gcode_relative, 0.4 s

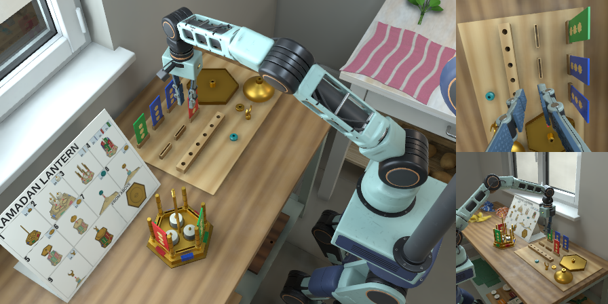R 652 -21 174, 0 0 -100, 99 16 0, 24. Base. Camera 70 757 1242, 29 -51 -81, -87 -50 1

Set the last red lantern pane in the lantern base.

G91 G1 X22.0 Y-57.5 Z-12.7 A0.1 B-0.1 C-6.8 S24.0
